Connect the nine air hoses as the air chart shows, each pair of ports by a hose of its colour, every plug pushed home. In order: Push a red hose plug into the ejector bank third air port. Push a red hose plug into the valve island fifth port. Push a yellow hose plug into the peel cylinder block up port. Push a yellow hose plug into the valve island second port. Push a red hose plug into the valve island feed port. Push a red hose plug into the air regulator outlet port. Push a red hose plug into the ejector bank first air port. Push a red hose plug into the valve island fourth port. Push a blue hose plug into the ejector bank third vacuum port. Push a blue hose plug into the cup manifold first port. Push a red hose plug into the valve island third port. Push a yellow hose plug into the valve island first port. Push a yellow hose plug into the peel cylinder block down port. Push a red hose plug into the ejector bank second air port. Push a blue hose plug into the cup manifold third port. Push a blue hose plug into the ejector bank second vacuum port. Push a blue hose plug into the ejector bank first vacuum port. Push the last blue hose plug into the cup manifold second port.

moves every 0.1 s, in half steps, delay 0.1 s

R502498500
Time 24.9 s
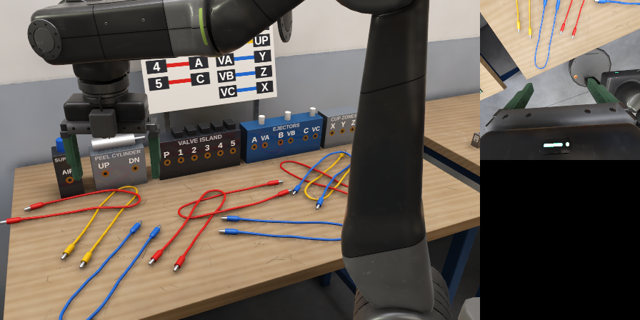C529 R454590394500600500600500506110e532506351

B505499500
B517497500
B533494500
R504502509 B545492500
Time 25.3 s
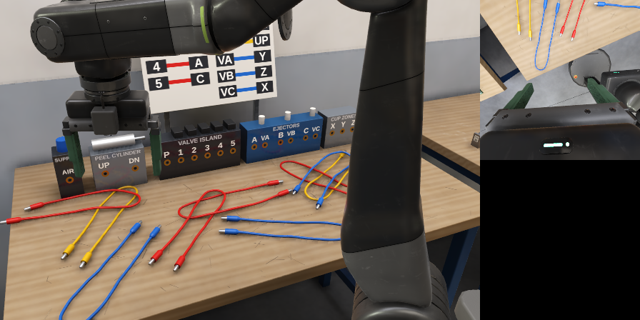C529 R455590403500600500600500506110e533506359

B550491500
B549491500
B541492500
B527495500
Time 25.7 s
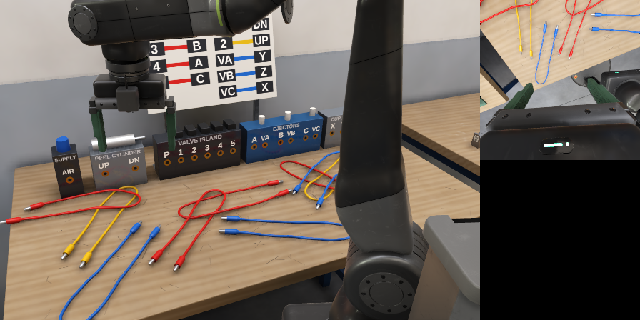C529 R457590423500600500600500506110e535506380

B511498500
hold
hold
hold
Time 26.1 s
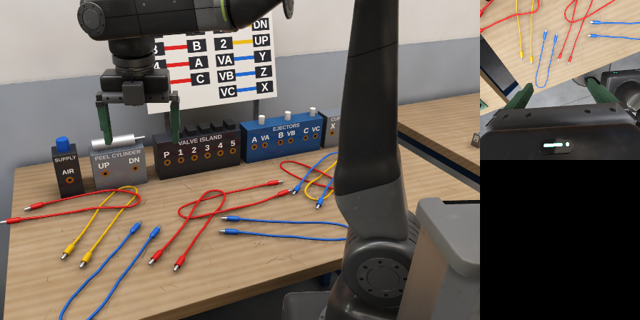C529 R458590424500600500600500506110e536506382

hold
hold
hold
R481510509502490502496
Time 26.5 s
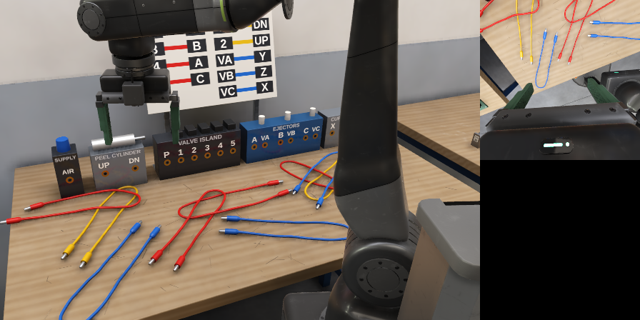C529 R457591425500600500600500507110e536506382

R457522520506478501487
R430534531510464500500
R411544538511454504478
R400550542511448506500
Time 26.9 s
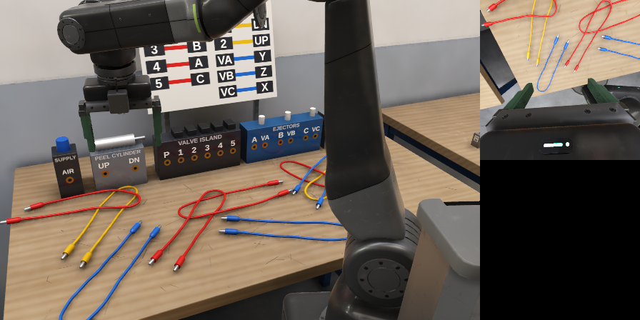C529 R443598431498600506595500531089e522510386

R398550545513448506490
R396550543514448508500
R396548543512446510490
R396548543510446512500
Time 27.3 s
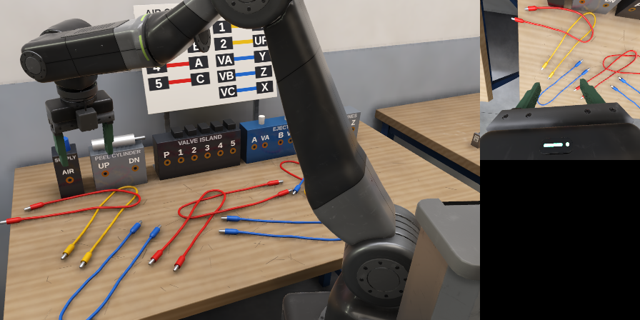C529 R420609441490599512575499566069e503520392

R394550544508448513491
R394550542508448513500
R393550540509446515491
R393548538507446515500
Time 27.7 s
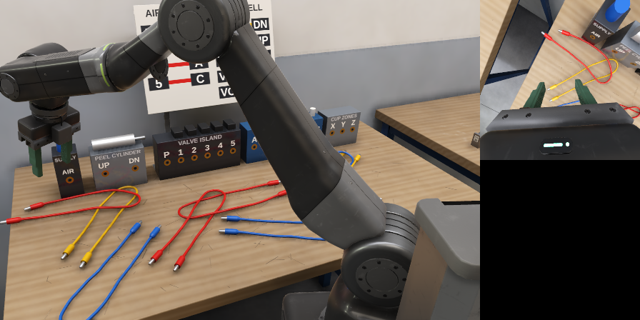C529 R396620450476597511543500590051e487534400

R395548539505446515490
R395552539503446516500
R400556534501446516490
R421574524499444516500
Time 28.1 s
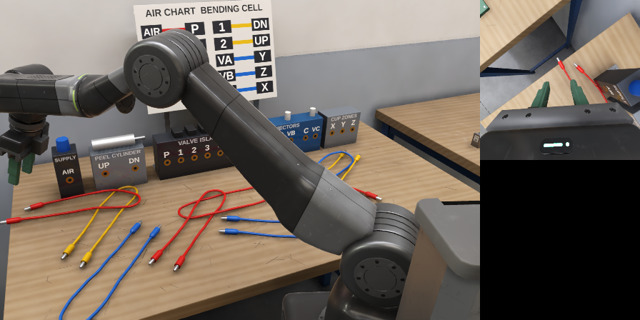C529 R373632458464593501504500600031e472556409

R446586516499444518496
R473576507499456514500
R492554499498472511500
R501528496499486506500
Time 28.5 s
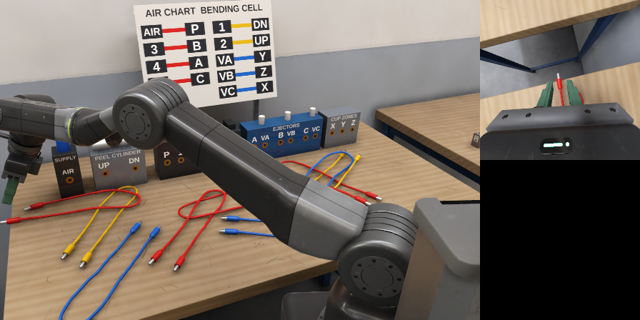C529 R365649460457590487471500596027e466573417

hold
hold
hold
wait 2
R504496497
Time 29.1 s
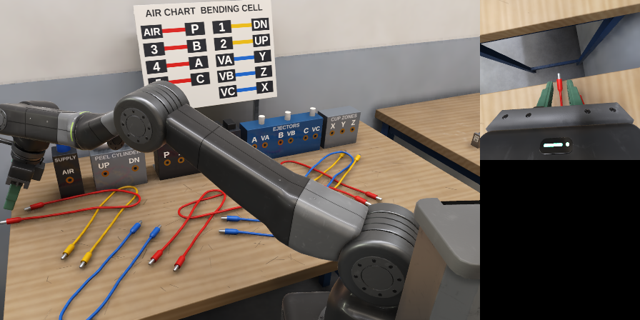C529 R365650460457589486470500595027e466574417

hold
hold
hold
R504504497501510494500
R503514495504522489503
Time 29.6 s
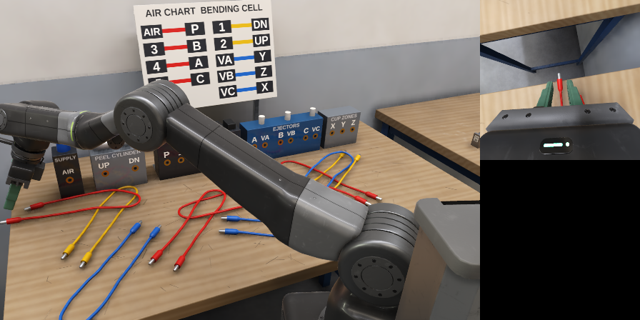C529 R366650460457589487471500596027e466574417

R503532495504526487500
R503544495502524487500
R504546497501514492500
R502534498502504498473
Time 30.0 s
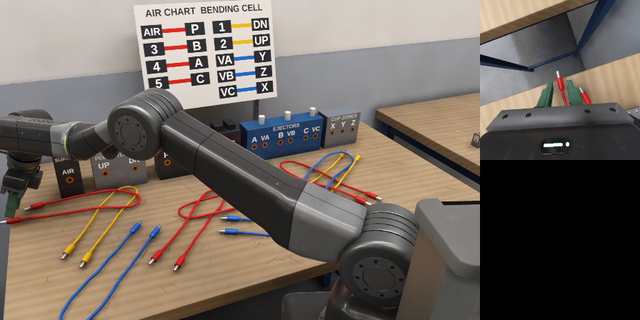C529 R366658459464593495488501599030e463578414

R502518500
hold
R504498497
hold
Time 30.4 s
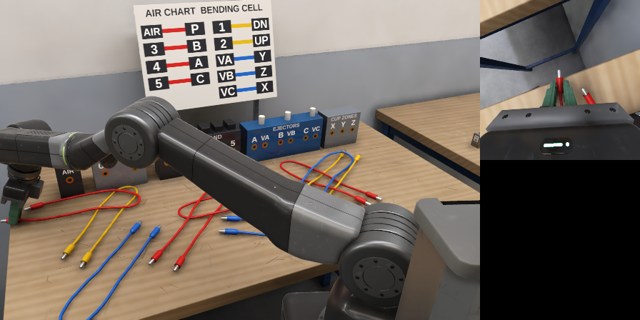C529 R366662459465593496488500599013e462579414

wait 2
R502496498
R502490498
R502472500500502500500
R504448499500504500500
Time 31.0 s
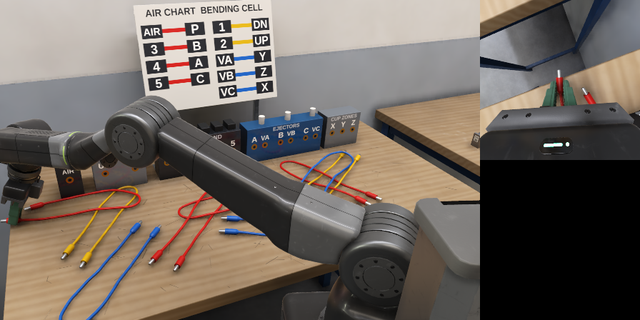C529 R366661459465593496488500599012e463578414

R509418503500510500500
R521402506500514500500
R557420520500518500500
R592454536500522500500
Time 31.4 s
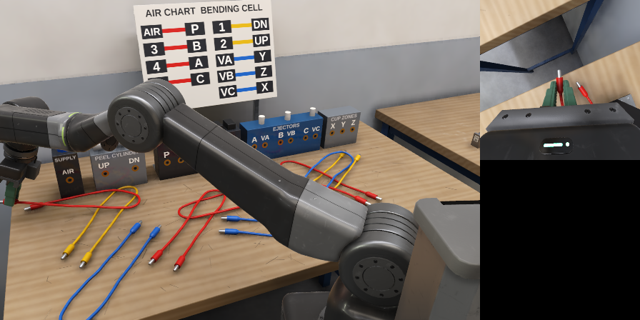C529 R369643461464593499497500600012e469564413

R612480545500522500500
R616494544500520500500
R618500544500518498500
R618498544500518498500
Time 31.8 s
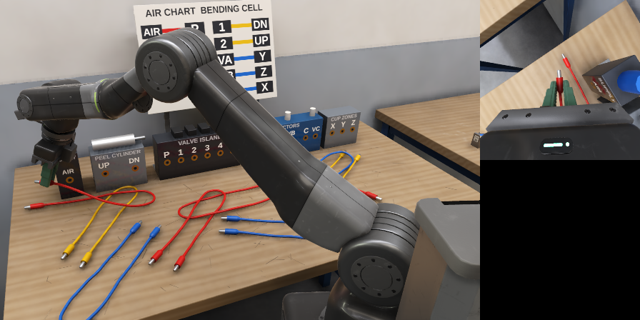C529 R396640472464593505514500599012e483545415

R616496544500520500500
R615498542500520500500
R615498542500518498500
R616498544502518498500
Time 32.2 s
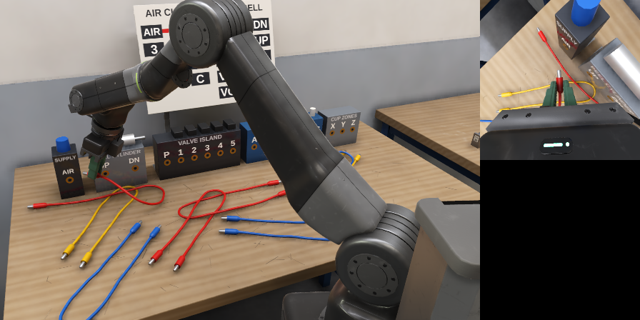C529 R418640480465593509527501596012e496534419

R616498544502520498500
R616498544500520500500
R616498544500518500500
R618498544500518498500
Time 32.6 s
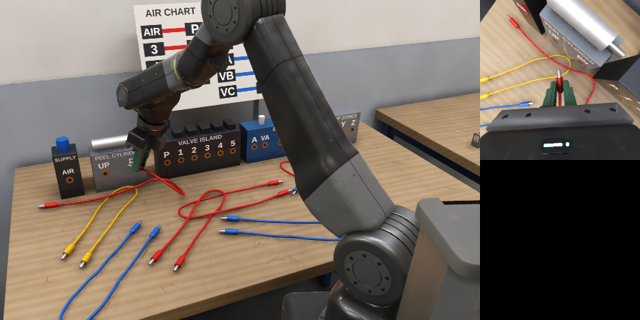C529 R444640490467593514541501591012e508528422

R617498542500520498500
R615498542500520500500
R616498544502518500500
R618498544500518498500
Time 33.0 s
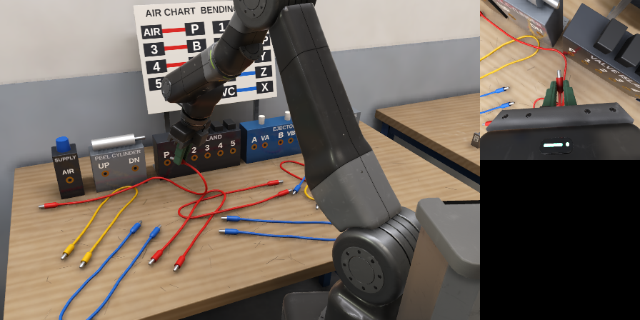C529 R469640500469593519554501584012e519524426

R616498544500520500500
R615498542500520500500
R617498542502518500500
R617498542502518498500
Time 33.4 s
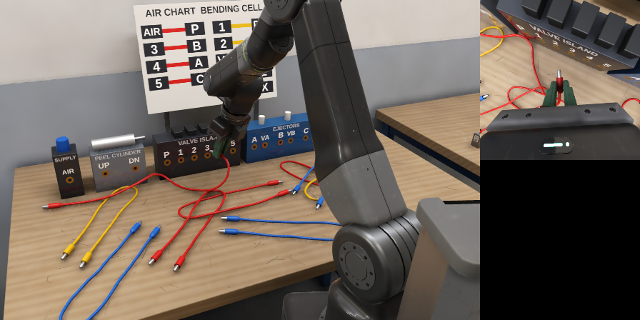C529 R494640510472593523565501576012e530523430

R618498544500520498500
R616498544500520500500
R616498544500520500500
R615498542500518498500
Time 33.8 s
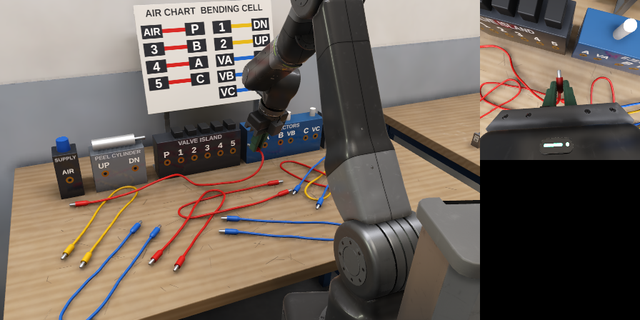C529 R520640520476593527575501566012e541523435

R615498542502518498500
R615500542502520500500
R616500544500520500500
R612504547500520500500
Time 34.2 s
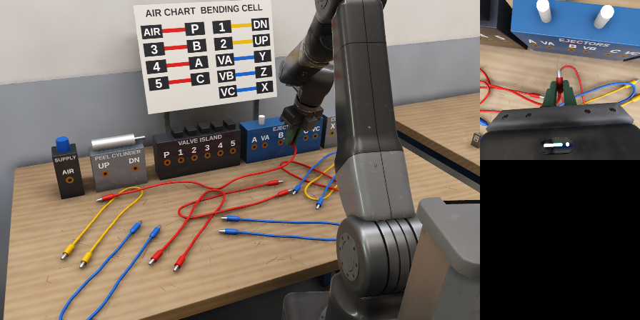C529 R545640529480593530584501554012e551526441

R587522553500520498500
R555540559502520498500
R518544556502514498500
R493536540502508500500
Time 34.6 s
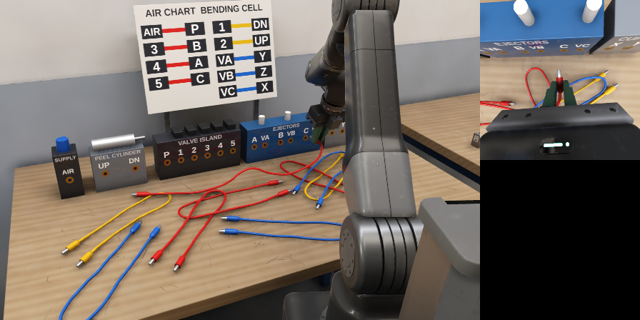C529 R562646542485593532591500541012e556535452

R489518518
R495504505
hold
R500498498
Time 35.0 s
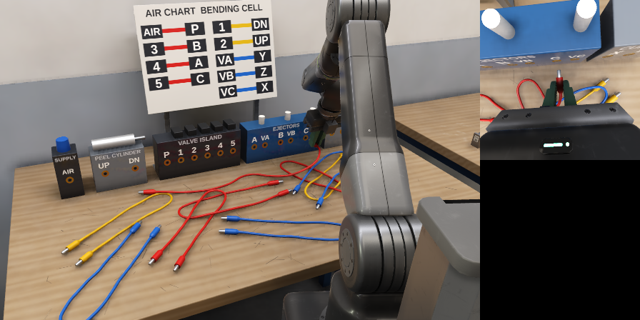C529 R561650546486593533592500539012e555538454

hold
hold
hold
R498498498
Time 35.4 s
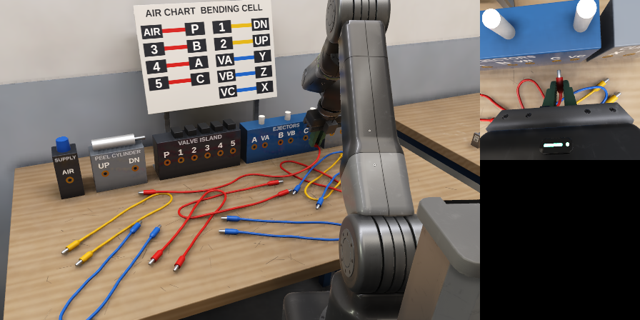C529 R561650546486593533592500539012e555538454

hold
hold
hold
R493498507498500500500
R487498519
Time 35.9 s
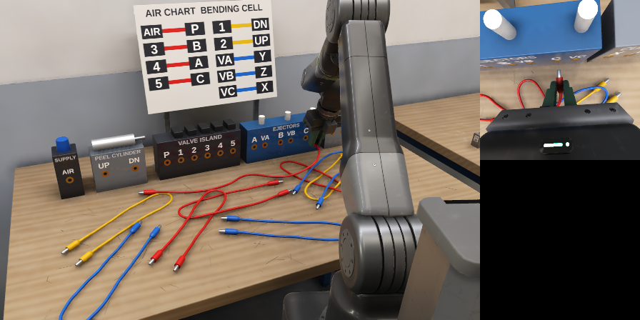C529 R560650547486593533592500539012e555538455

R488500523498500498500
R491500520
R491498518
R489496520
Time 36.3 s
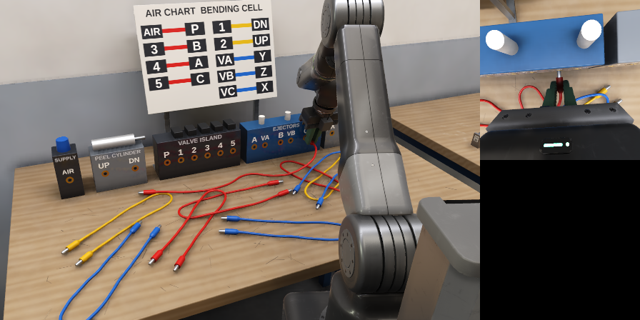C529 R558650551486594531592500539012e554541457

R491498520
R493498516
R494498513504500501500
R497498507
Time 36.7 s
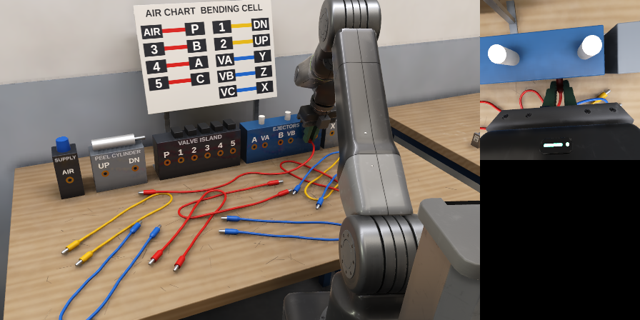C529 R557650553486594530592500539012e553543459

R500498500
R501498494
hold
R501498494
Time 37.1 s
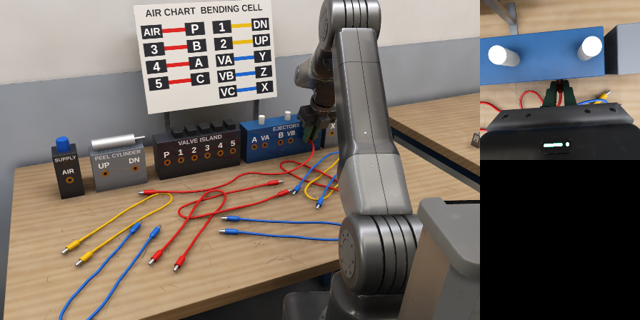C529 R557650553486594532592500539012e553542458

hold
hold
R501498494500500500515
hold
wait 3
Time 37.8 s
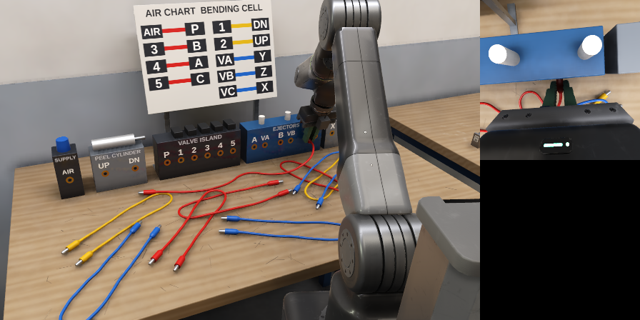C529 R557650553486594532592500539027e553542458

hold
R501486496
R503464491500498500500
R502438477500492500500
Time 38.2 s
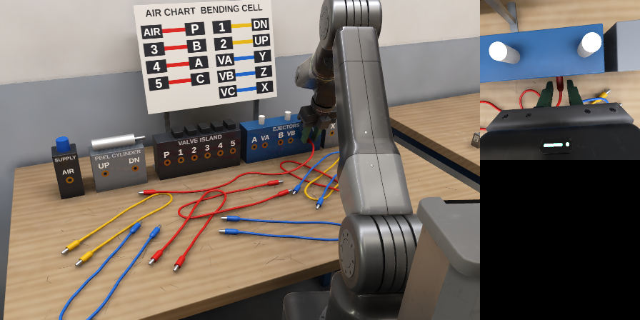C529 R557648552486594532592500539027e554540456

R498420458498484498500
R472428446498476498500
R429458444498472498500
R399486445498472498500
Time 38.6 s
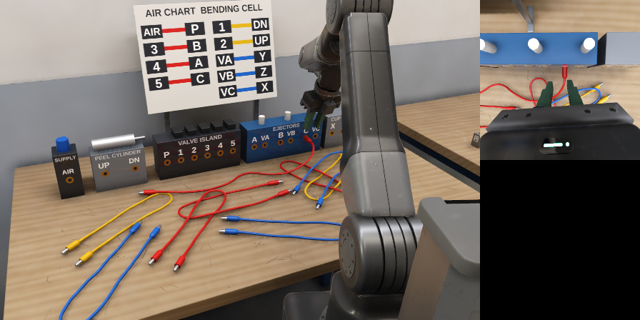C529 R553633543483594529586500552027e552530446

R391496447498472498500
R391498447498472500500
R391500447498472500500
R391500449498474498500
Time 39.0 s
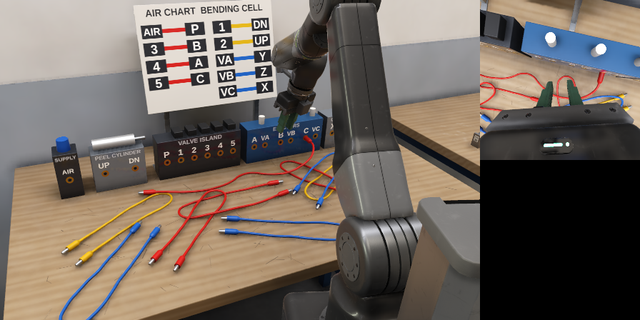C529 R526633531477595523571500571027e542526439

R391500449498474498500
R391500449498472500500
R391500449498472500500
R391500449498474498500
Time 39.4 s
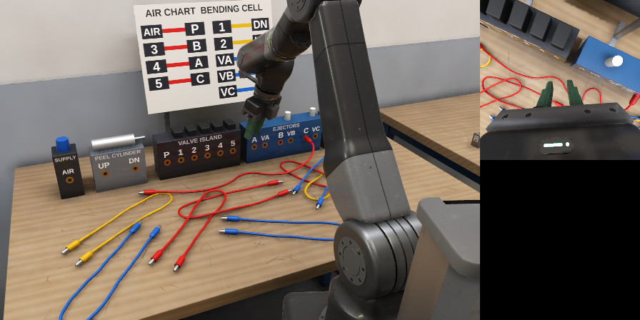C529 R502633520475595517555500584027e532525434

R391500449500474498500
R393500448500474500500
R393500448498474500500
R393500450498472498500
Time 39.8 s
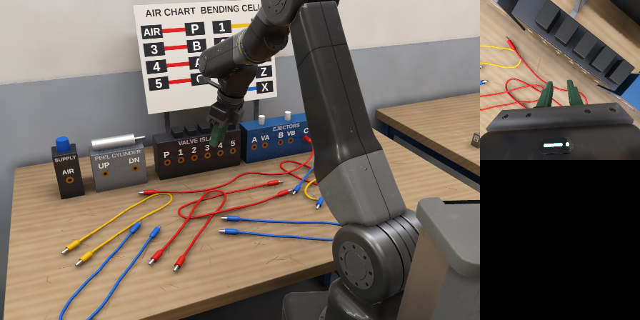C529 R477633509473596511537500593027e522526430

R393500450500472498500
R393500448500472500500
R393502448500472500500
R406522454500472498500
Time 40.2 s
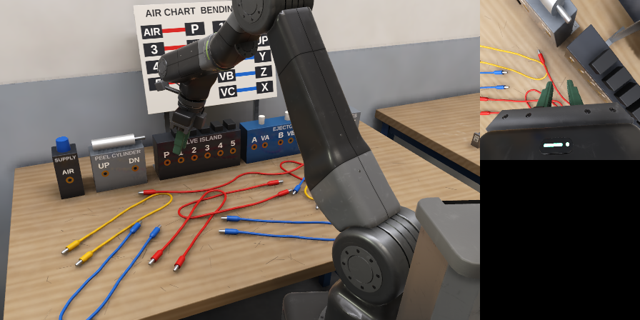C529 R453634498473596505517500599027e510529427

R426554463500470498500
R453568474500472500500
R481560487500480500500
R499538494500490500500
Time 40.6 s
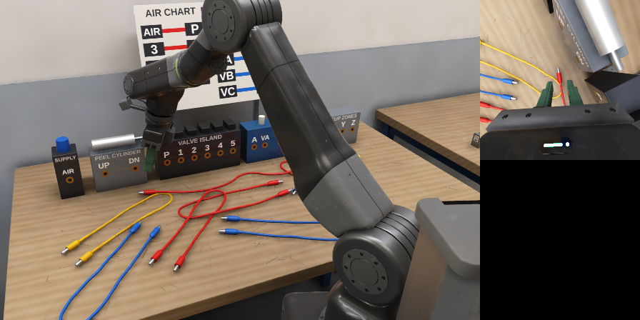C529 R442646492474597500498500600027e501538429

R504516497
hold
hold
hold
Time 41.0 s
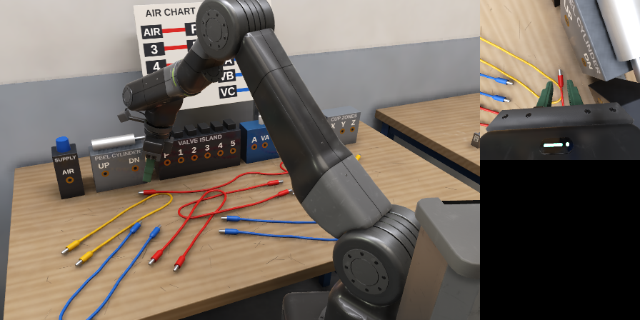C529 R442649492475597499496500600027e500539430

hold
R502498500
hold
hold
hold
R502498498500498500485
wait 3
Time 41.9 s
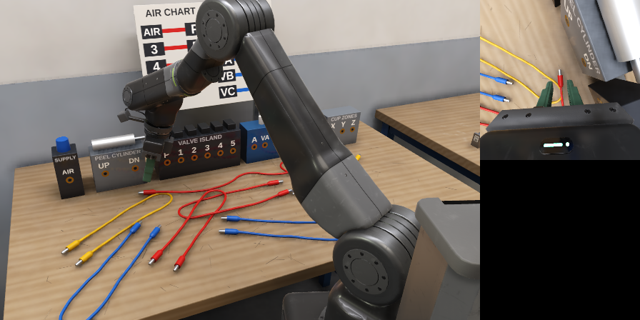C529 R442649492475597499495500600015e500539430

hold
hold
R516500499500500498500
R538506499501500492500
R543520500500500490500
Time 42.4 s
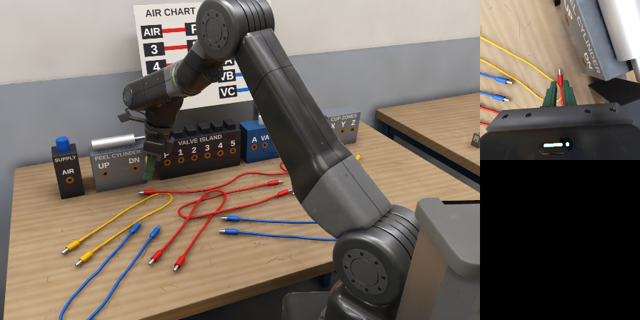C529 R446650492477597498495500600012e501538430

R529540501501500492500
R514550499
R506548497
R504532497500502500516
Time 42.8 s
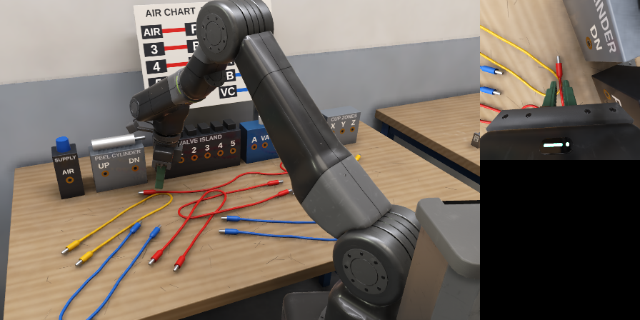C529 R449659493481598498495501600012e499542433

hold
R502500500
hold
R494498499
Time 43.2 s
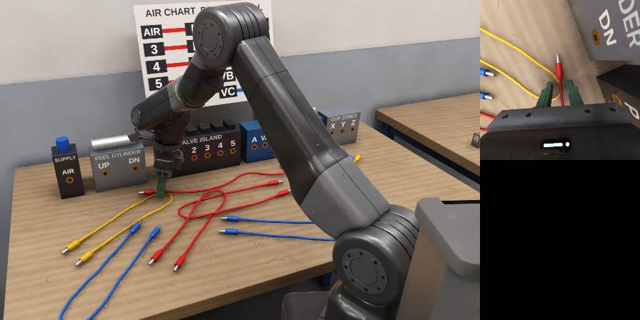C529 R449662493481598498496501600028e498543434

R481496497
R473496497502500500495
R471498495
R477498496
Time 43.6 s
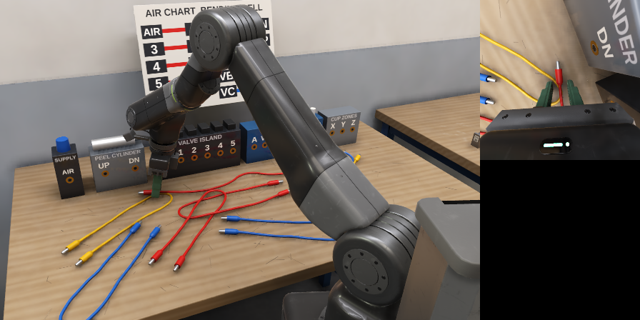C529 R445662492481598499496500600028e495545433

hold
R500496500
hold
hold
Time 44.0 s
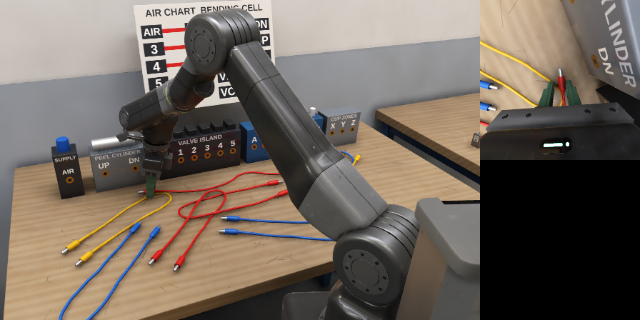C529 R442662492482598499496500600023e495546433

hold
R502498498
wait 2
R502498500500510502500
R500498502500520502500
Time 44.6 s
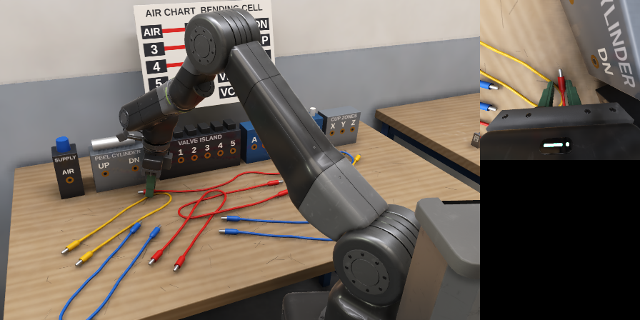C529 R442662492481598500499500600023e495545433

R500500502500524502500
R500500502500522502476
R500498502500514502500
R502500500
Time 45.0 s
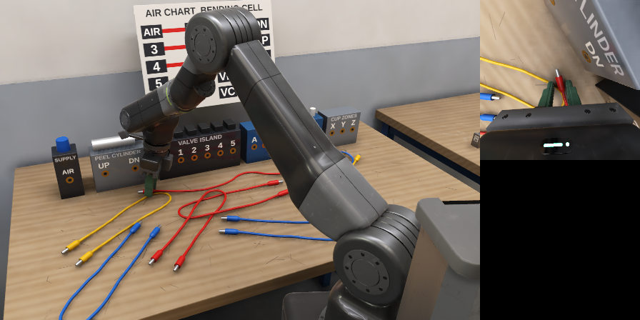C529 R442662493480598503514500599024e495545433

hold
hold
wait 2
R502498498
R502492498
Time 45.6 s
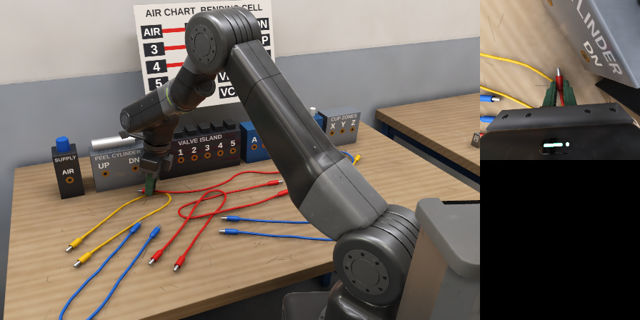C529 R442662493480598503514500599012e495545432

R502472498500502500500
R504446499500506500500
R511416502500520502500
R526400508500534502500
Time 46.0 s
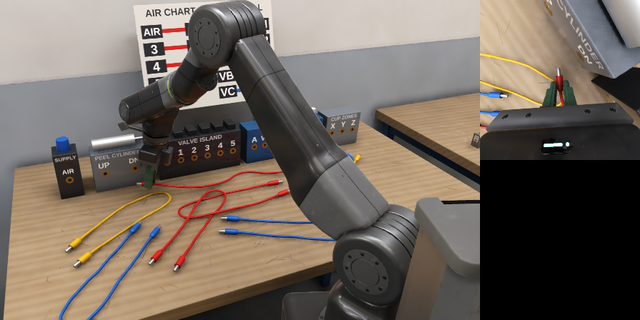C529 R443648494479598505524500597012e499539429

R565422521500542502500
R601460533500544502500
R619486538500544502500
R622494537500542502500
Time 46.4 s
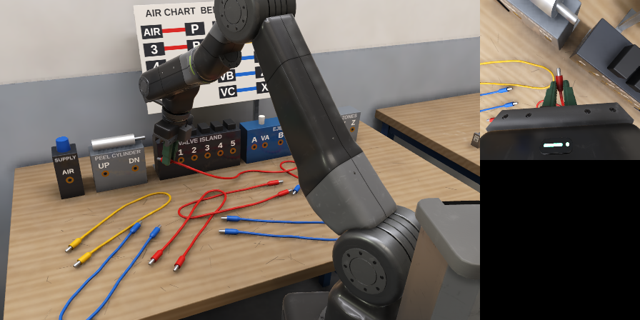C529 R465640501480597512555501584012e511529427

R622498537502540502500
R622498537502540502500
R622498537502540500500
R619502539502542500500
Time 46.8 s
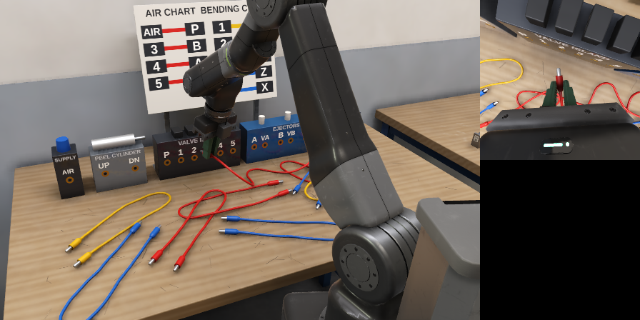C529 R492640510484597519578501563012e523525430

R594520550502544500500
R566540559504542499500
R528546554504530499500
R499536541502516500500
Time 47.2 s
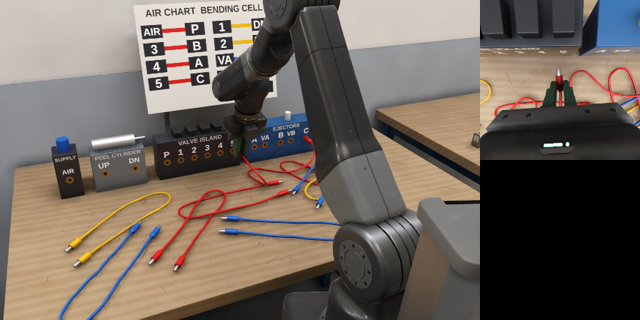C529 R503647520489597523591500542012e526530438

R491518520
R495504505
R500498498
hold
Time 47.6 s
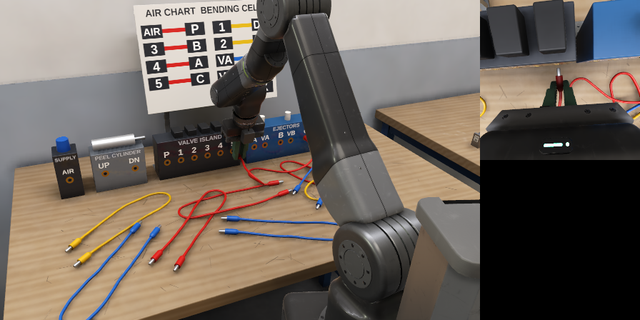C529 R502650523490597524592500539012e524532441

hold
hold
R500500500502502502500
R497502505505504503500
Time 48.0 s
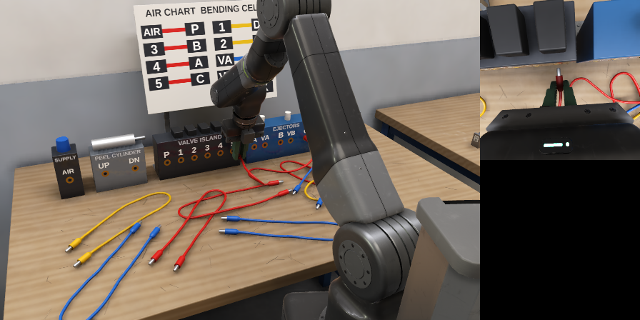C529 R502650523490596524592500539012e524533441

R494500511505502503500
R493498518
R493498519
R493498519
